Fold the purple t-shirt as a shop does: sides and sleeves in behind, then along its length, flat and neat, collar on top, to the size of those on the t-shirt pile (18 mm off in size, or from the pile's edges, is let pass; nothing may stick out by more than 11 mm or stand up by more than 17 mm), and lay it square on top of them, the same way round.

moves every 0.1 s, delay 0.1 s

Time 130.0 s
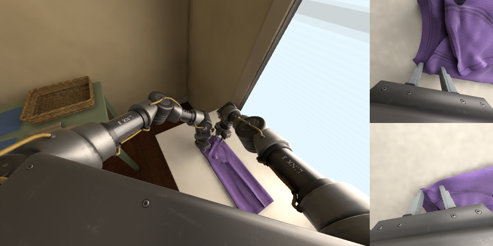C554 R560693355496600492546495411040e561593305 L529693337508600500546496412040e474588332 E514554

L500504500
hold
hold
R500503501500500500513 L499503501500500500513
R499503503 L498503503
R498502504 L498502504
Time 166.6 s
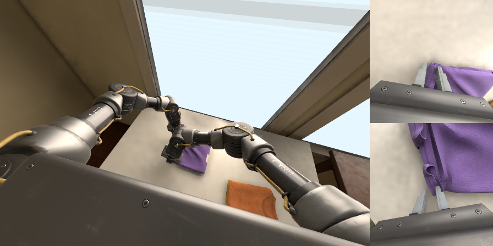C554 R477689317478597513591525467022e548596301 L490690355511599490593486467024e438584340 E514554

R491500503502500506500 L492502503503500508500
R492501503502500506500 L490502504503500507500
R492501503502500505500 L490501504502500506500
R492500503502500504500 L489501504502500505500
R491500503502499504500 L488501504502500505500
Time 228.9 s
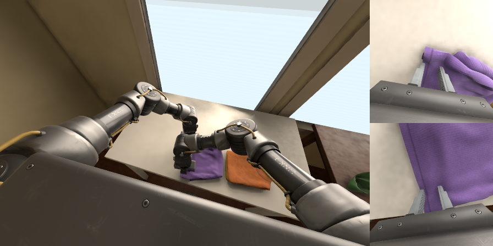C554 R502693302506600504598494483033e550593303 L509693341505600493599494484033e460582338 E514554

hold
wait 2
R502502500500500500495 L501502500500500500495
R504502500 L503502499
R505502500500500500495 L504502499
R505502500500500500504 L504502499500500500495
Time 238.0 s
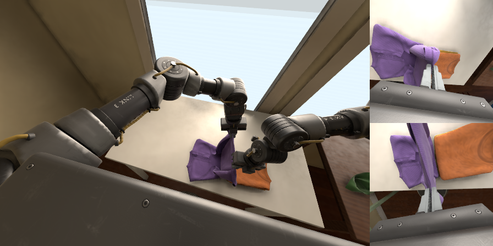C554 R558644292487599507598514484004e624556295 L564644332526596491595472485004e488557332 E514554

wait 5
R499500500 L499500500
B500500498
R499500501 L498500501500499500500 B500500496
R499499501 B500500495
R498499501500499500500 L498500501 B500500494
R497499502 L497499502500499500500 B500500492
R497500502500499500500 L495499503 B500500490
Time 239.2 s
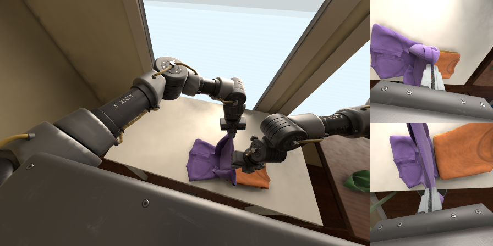C554 R557644293487599507598514485004e623556295 L564644333526596491595473486004e487557333 E514554

R496500503500499500500 L494499504500499500500 B500500489
R495500503500498500500 L493500504500498500500 B500500489
R494500504500498500500 L491500505 B500500487
R493500505500497500500 L489500505500497500500 B500500486
R492500506500497500500 L489500505500497500500 B500500484
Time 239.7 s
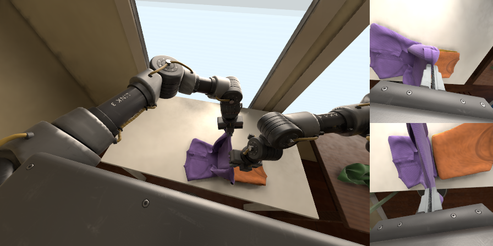C554 R555644294487599507598514488004e621556297 L560644335527596492596473489004e484557335 E514554

R492500506500497500500 L488500506500497500500 B500500484
R492500506500497500500 L487500507500497500500 B500500483
R491500506500497500500 L485500508500497500500 B500500481
R490499506500496500500 L485500507499496500500 B500500480
R489499507500496500500 L484500507500496500500 B500500479
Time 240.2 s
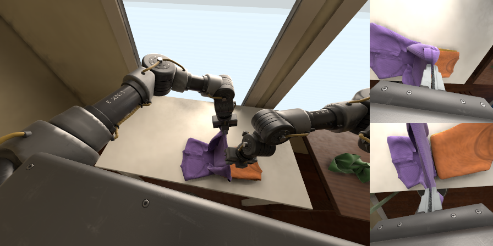C554 R551644297487599506599514493004e617556300 L554644338527596493596473494004e477557338 E514554

R488500508500496501500 L482500508500496500500 B500500479
R487500508500496501500 L481500508500496500500 B500500478
R487500508500496500500 L480500508500496500500 B500500477
R487499508501495500500 L480500508500495500500 B500500476
R486500508501495500500 L479499508500495500500 B500500476
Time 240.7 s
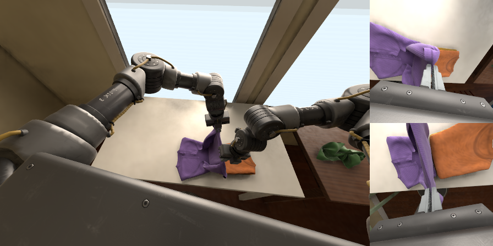C554 R545644301486599505599514500004e611556303 L545644342527596495596473501004e468557342 E514554

R485500507500495500500 L478499508500495500500 B500500476
R484500507500495500500 L477500508500495500500 B500500475
R484499508500495500500 L477500508500495500500 B500500474
R484500508500495500500 L477500507500495500500 B500500474
R484500508500494500500 L476500506500494500500 B500500474
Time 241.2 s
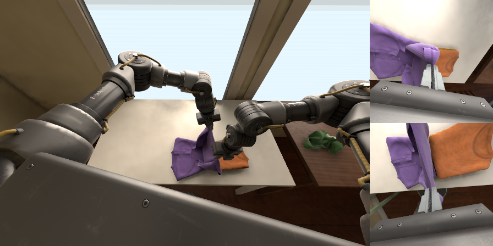C554 R538644305486599504599514509004e605556306 L535644345528596497596473509004e457557345 E514554

R483500507500494500500 L475500506500494500500 B500500474
R483499507500494501500 L475500506500494500500e476497504 B500500474
R482499506500495501500e483498506 L475500506500495500500 B500500474
R483500506500495500500e484495507 L475500506500495500500 B500500474
R483500506500494500500e480496507 L474500505499495500500 B500500474
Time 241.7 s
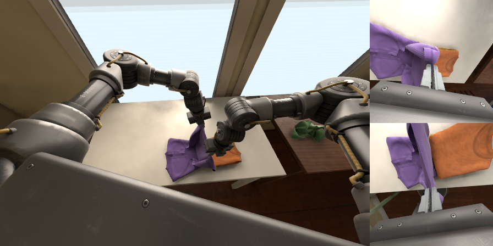C554 R530645308485599502597514518004e597556310 L523645348528596500594472518004e446557346 E514554

R482500506500494500500e483500506 L474500504500494500500 B500500474
R482499506500494500500 L474499504500494500500 B500500474
R482499505500495500500 L475499503500494500500 B500500475
R483500504500495500500 L475500502500494500500 B500500475
R483500504500495500500 L475500502500495500500 B500500476
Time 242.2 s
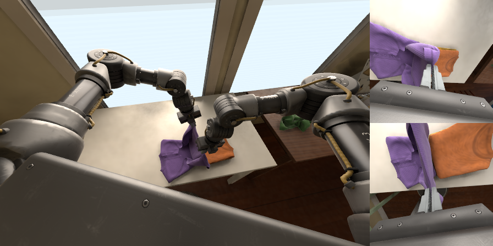C554 R521644311485599501595514527004e589556312 L511644350528596503592472527004e434557346 E514554

R483500504500494500500 L475500502500495500500 B500500476
R482500504500494500500 L475500502500495500500 B500500477
R483500503500495501500 L476500501500495500500 B500500478
R483500503500495501500 L477500500500495500500 B500500478
R484500502501495500500 L478500500500495500500 B500500479
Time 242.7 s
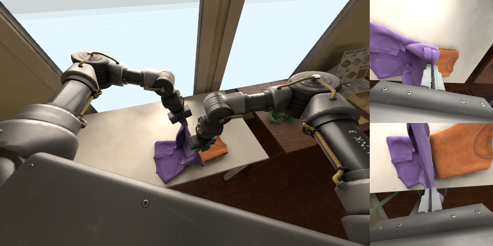C554 R513644312485599499593514535004e581556314 L499644350528596505590472535004e423557345 E514554

R485499502501495500500 L479500499500495500500 B500500480
R485499502500496500500 L479500499500495500500 B500500482
R485500502500496500500 L479500499500496500500 B500500483
R486500501500496500500 L480500499500496500500 B500500483
R487500501500496500500 L482500499500496500500 B500500484
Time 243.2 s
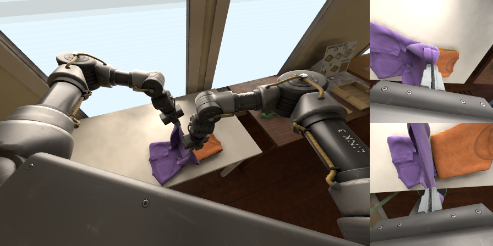C554 R506644313485599499590514542004e574556315 L489644350527596507587472541004e413557343 E514554

R489499501500496500500 L484500499500496500500 B500500486
R489500501500497500500 L485500499500497500500 B500500487
R489500500500497500500 L485500498500497500500e488496496 B500500488
R490500500500497500500 L486500498500497500500 B500500489
R491499500500497501500 L488499498500497500500 B500500491
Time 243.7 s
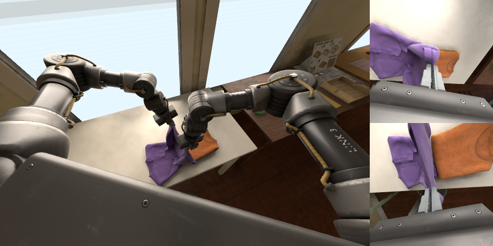C554 R501644314486599498587514547004e568556315 L482644349527596509584472546004e406556341 E514554

R492499500 L489499499 B500500492
R493500500500498500500 L491500499500498500500 B500500494
R494500500500498500500 L492500499500498500500 B500500495
R495500500 L493500499 B500500497
R496500500500499500500 L494500499500499500500 B500500498
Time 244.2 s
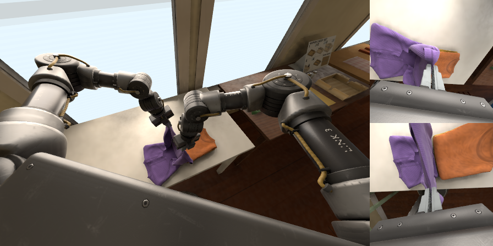C554 R498644314485599497586514550004e565556315 L478644349527596509583472549004e402556339 E514554

R497500499500499500500 L496500499500499500500
R498500499 L497500499
R498500500 L497499499
R499500500
hold
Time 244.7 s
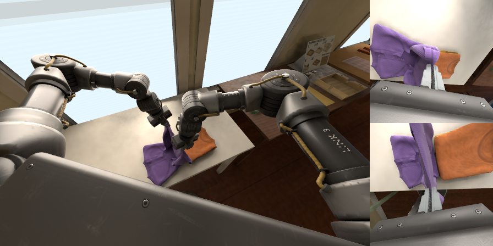C554 R497644314485599497585514551004e564556315 L476644348526596510582472550004e400556338 E514554

hold
hold
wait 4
R501500500 L501500500
R505500503500500499500 L506500503
R511500506501500498500 L512500506
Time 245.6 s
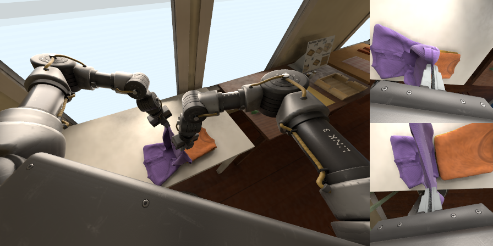C554 R497644314486599497585514551004e565556315 L477644349526596510582472550004e401556339 E514554

R516500509502500498500 L518501509
R519501510502500498500 L521502510
R521502511502500497500 L523503511
R523503511502500496500 L524503512
R523504512502500496500 L525504513
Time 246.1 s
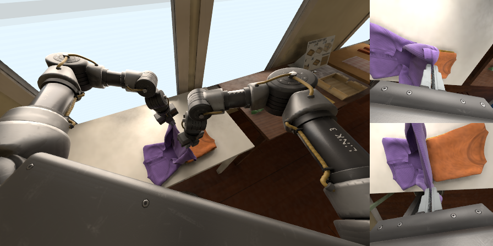C554 R506645319490599500586509551004e569554315 L486645354526596509582473550004e410557342 E514554

R523504513502500496500 L525505514
R525506514502500496500 L526508515
R526507514503500496500 L527511515
R525511513503500495500 L528515515
R525514513503501495500 L528517515
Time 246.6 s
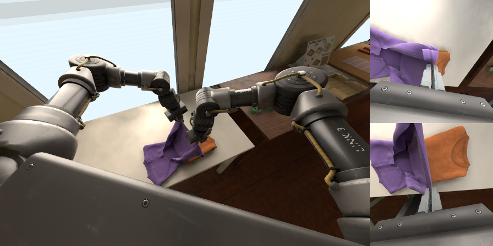C554 R517648325496600504586501551004e574554315 L498649361526596509582473550004e424561345 E514554

R524518513502501495500 L526520514
R524520514503500496500 L524522514
R523521513503500496500 L522524512
R522522512503500496500 L520524511
R521525510502500497500 L518525509500500501500e529513497
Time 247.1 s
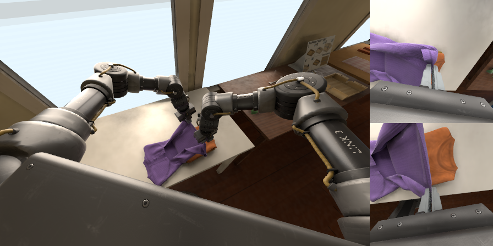C554 R528658331504600508586493550004e577559314 L510660367526596509582473550004e437568345 E514554

R519527510502500497500 L517526509
R518528509502500497500 L515526508
R516528508502500497500 L514526507
R515528507 L513525506
R513527507501500498500 L512525505
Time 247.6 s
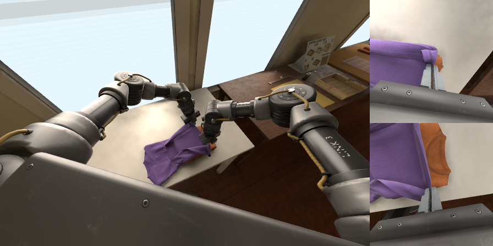C554 R536671336508599511586488550004e578567313 L517673371525596509583474550004e450576342 E514554

R512526505 L509523505
R509524505501500499500 L508522504
R508523503 L506520504
R505520503 L504517502
R503514501 L502510502
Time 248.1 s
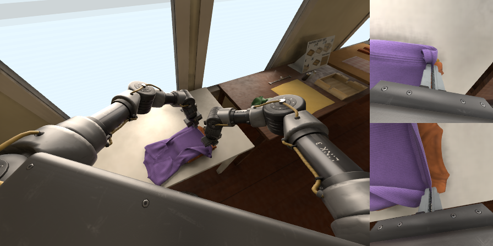C554 R541683338509599511585486550004e578575311 L520683373526596509583473550004e458583338 E514554

R501506501 L501505500
hold
L500504500
hold
hold
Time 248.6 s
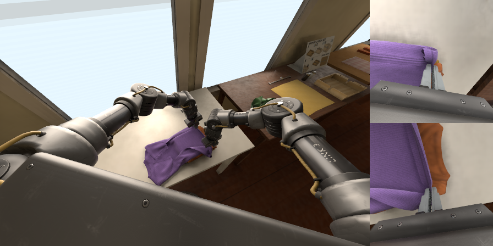C554 R541683339509599512585486550004e578576311 L521683373526596509583473550004e459583339 E514554

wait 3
R501501501500500500520 L501502500499500501519
R502500501500500499500 L501501501
R502499502 L502500501499501501500
R502499502500501499500 L502500501
R503500502 L503501502499500501500
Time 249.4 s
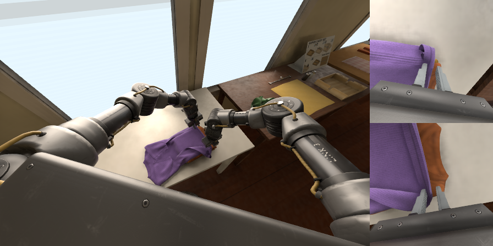C554 R542683339510599512585485550024e577575311 L521683373525597508583474549023e460583338 E514554

R505501503 L505501503
R508501505 L508502504
R510502506 L510502505
R511502506 L511503506
R511502506 L511503506
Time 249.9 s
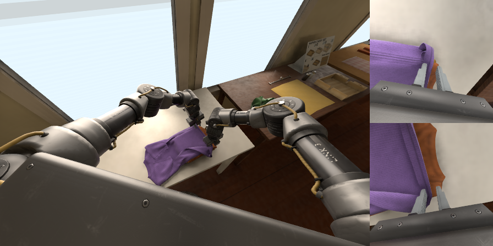C554 R545683341510599512586485549025e579575311 L524683375524597508583476550023e468583336 E514554

R512501506 L511503506
R513502507 L512503507
R513502507 L513504507
R512502507 L513504506e528507483
R512502507 L511505505e530510479
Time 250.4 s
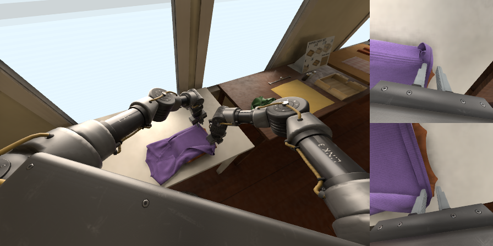C554 R550683343510599512586485549025e582575311 L529683378523597508583476550024e480585330 E514554

R511502507 L512504506e529512477
R510501507 L511503506e522512480
R509500506e507504498 L511501505e511507489
R507494504 L507495504e499494504
R504487502 L504488503
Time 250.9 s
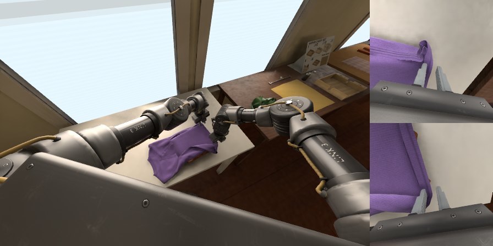C554 R554683346510599512586485549025e585575310 L533683380523597507583476550023e488587324 E514554

R501477501 L502478502
R500472500 L500472500
R499479500 L500477500
R500490500
R500499500500500500500 L501499500
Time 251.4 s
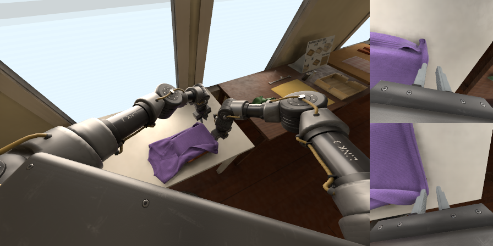C554 R554674346511599512586485549024e588569311 L534673381524597508583475550023e481578332 E514554

L501500500
hold
hold
L499500500
hold
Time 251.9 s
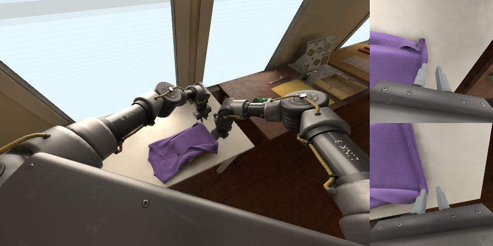C554 R554673346511599512586485549024e588568311 L534673381524597508583475550023e481578332 E514554

hold
R501499499500501500540 L489497496500504501516
R500498499500502501540 L477494492501508502500
R500497499500503501540 L467491489501510503500
R499497500500504501540 L466492486501510503500
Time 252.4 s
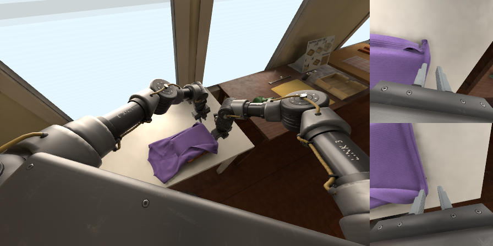C554 R554673346510599512586485548046e588568310 L528672379523597507586477544036e470574338 E514554

R500498500501504501540 L467493484500510503500
R501499500501505501540 L469494483500511503500
R500500499500507501528 L469496482500511503500
R499499500500511502500 L468497481501511503500
R497499501500515502500 L466499479501514503500
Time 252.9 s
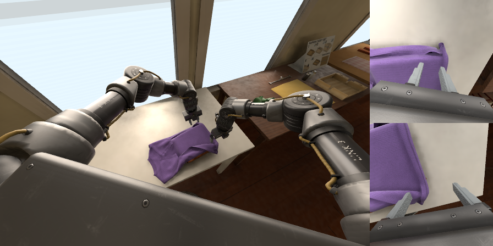C554 R554672346510599511591487540110e589569310 L514669371519598505594480529039e452568344 E514554

R496500503500518503500 L466500477501518503500e472487506
R495500503500519503500 L466501474501520504500
R495500504500520503500 L467501470501521504500
R495500506500520502500 L466501467501521504500
R493500507500520503500 L466502465501522504500
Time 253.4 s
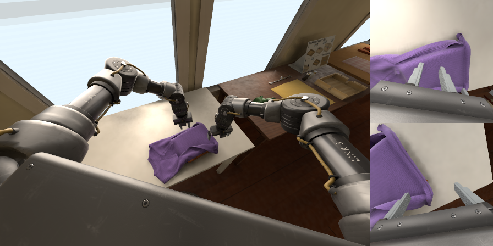C554 R552672347508599509599491512110e587571310 L498669359514599503599486499039e439562346 E514554

R492500507500520503500 L466503464501522504500e473500499
R492500507500520503500 L467503464502522504500e474503498
R493500507500520502500 L469503464501521504500
R493500507500520502500 L470503464501521504500
R493500507499519502500 L472504466501521504500e480507497
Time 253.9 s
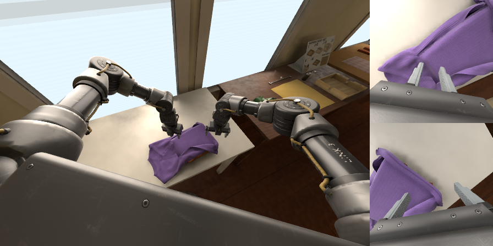C554 R549673351506600506598495479110e583574310 L483671343509600501593492465039e428563345 E514554

R492500507499518503500 L473504468501521503500e479509496
R492501508499518502500 L474505470501518503500e481510496
R492501508500518502500 L474506471500516502500
R492502508500517502500 L476508471500514502500e481515493
R493503509499517502500 L476509471500514502500e480517492
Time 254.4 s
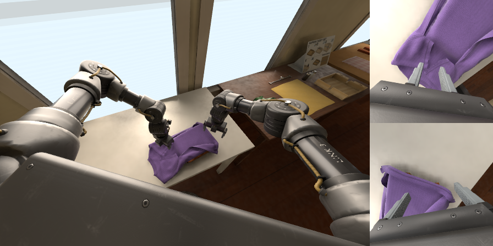C554 R545672354504600503587498451110e577577310 L470673328505600501579497438039e419567343 E514554

R492504509499517502500 L477511472500514502500e483517492
R492504509499517502500 L478512474500514502500e487515493
R493504507499517502500 L481513477500514502500e487519491
R494505506499517502500 L483514479500513502500e486521490
R495506504500515501500 L486515483500512502500e489520490
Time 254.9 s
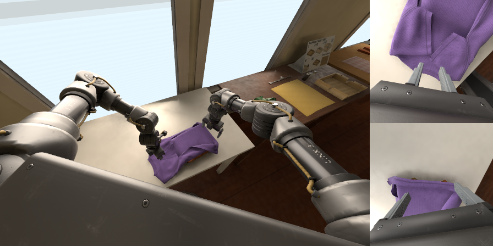C554 R542675358501600501570500429110e567579310 L460678316502600500562499422039e412576339 E514554

R496506503500513501500 L488515488500510501500e492514492
R498507502500511500500 L491517491500507501500e495514493
R498509502500509500500 L493519493500504500500e495513493
R498512501500507500500 L495522494500503500500
R499512501500506500500 L496521497
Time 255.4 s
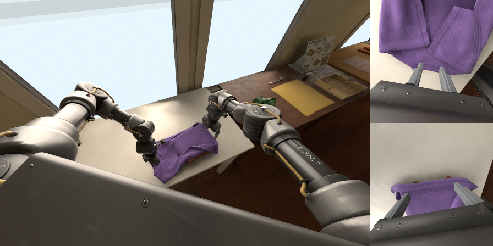C554 R540678360500600500555500416110e560582309 L455687311500600500552500415039e409583335 E514554

R499508500500504500500 L497515498
hold
hold
hold
hold
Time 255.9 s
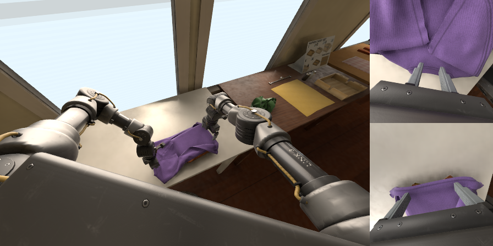C554 R540681360500600500551500414110e556584308 L455692310500600500551500414039e409586334 E514554

hold
R500501500 L500501500
R500502500 L500502499
R500503500 L501503499
R500504500 L500504499500501500500
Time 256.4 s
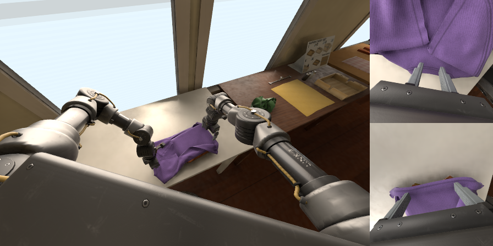C554 R540682360500600500551500414110e555584308 L455692310500600500551500414039e409586334 E514554

R500504500 L500505500
R500505500 L499505499
R500504501 L500505499
R499504500 L500504499
R500503500
